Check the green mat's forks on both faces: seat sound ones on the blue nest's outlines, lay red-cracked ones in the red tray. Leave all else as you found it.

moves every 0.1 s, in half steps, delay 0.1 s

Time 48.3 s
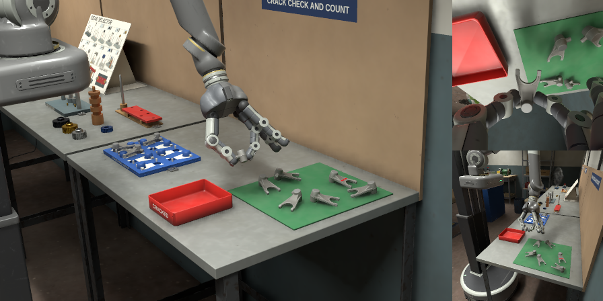C519 R501627612528583452593488534018t500477676i530600674m500519677r470602674e443479652

R450454530469518481500e436514544
R450456530469518481500
R449456532470518482500
R451456532470518482500
R451458532469518481500
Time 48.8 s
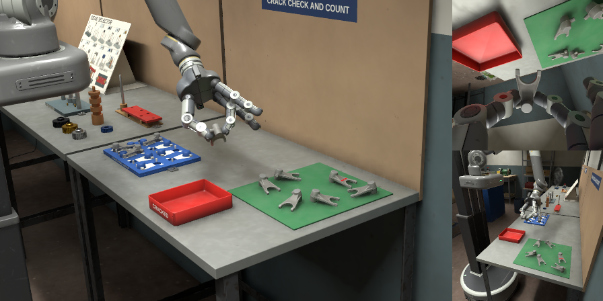C519 R487614620531561427595479522018t500477676i530596676m500519677r470602674e425482664

R449458532470518482500
R450458530470518482500
R456462526470518482500
R461470523471518480500
R471478519472518483500
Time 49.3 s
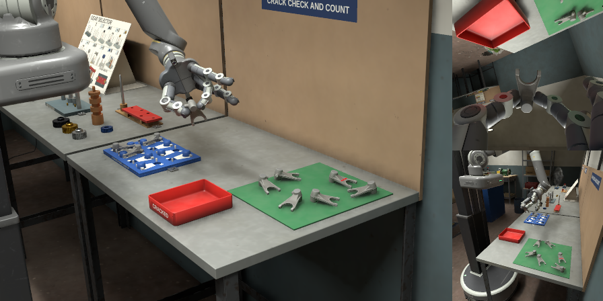C519 R474602628526534410593466514018t500477676i530596676m500519677r470602674e411492672

R480484512475514486500
R490492505484508492500
R496498500494504498500
hold
hold
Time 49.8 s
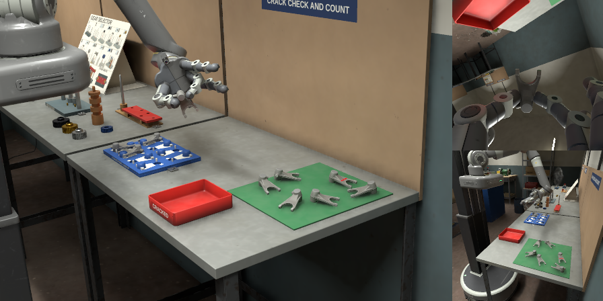C519 R468597632519516403590458511018t500477676i530596676m500519677r470602674e408503677

R495506509510504497500
R486512520521508495500
R477516527528512494500
R472522534533512493500
R467528541534512494500
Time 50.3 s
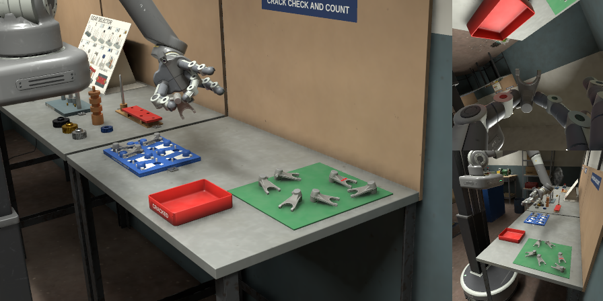C519 R465600635514528405589455500018t500477676i530596676m500519677r470602674e409498675

R463532546534514494500
R463532546533514491500
R463532546533514491500
R461532545534514494500
R462532543536514495500
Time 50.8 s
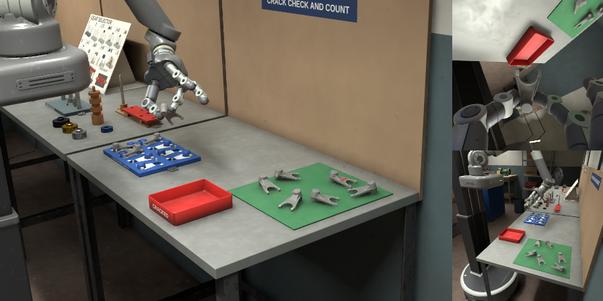C519 R455610648506556417584452474018t500477676i530596676m500518677r470602674e409488671

R464534544535514492500
R464534544535514492500
R461534545534512494500
R462534543534512494500
R463536541535514492500
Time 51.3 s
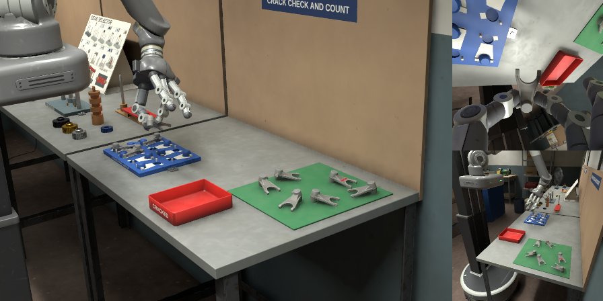C519 R444620661501580439576460449018t500477676i530596676m500518677r470602674e407481667

R463536541535514492500
R463538539535512492500
R464542538535512492500
R465546534534512494500
R471550532534512494500
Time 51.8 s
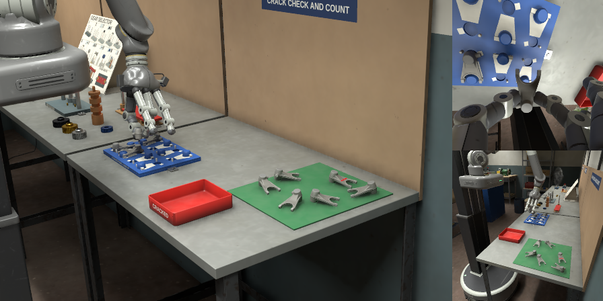C519 R434632673502595468566475429018t500477676i530596676m500519677r470602674e404477665

R477550521534514494500
R486548508533514493500
R496538500526508495500
R499526497516504498500
R499514497507502498500
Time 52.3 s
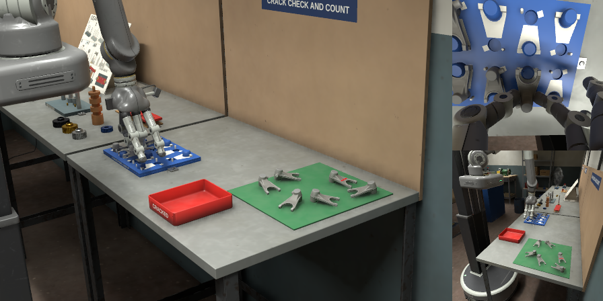C519 R429645679506600496556494417018t500477676i530596676m500519677r470602674e410480666

hold
hold
R500498500
hold
R501502498499500502500
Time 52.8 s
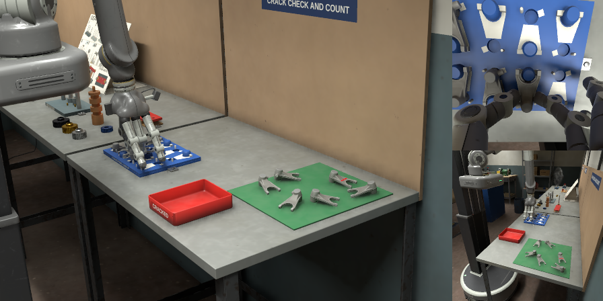C519 R429647679507600499555496417018t500477676i530596676m500519677r470602674e412481666

R499506497499500504500
R499508497499500504500
R501508498t500505498i500499500m500490496r500505497
R498506499t500502499m500497499r500502499
R498504499t500499500i500501500m500501500r500500501
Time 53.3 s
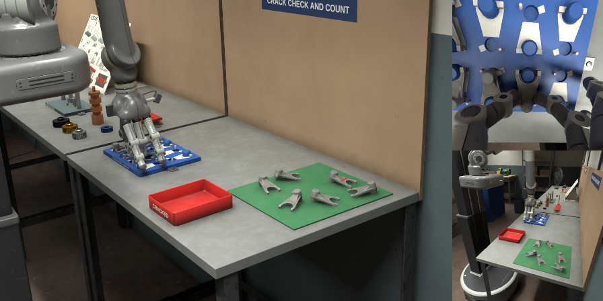C519 R428649679505600499555496417018t500477676i530595676m500519677r470602674e415482667

Rt500497500i500501500m500502500
R501502498t500495501m500502500
Rr500501500
Ri500505497m500502500r500505497
Rt500496501
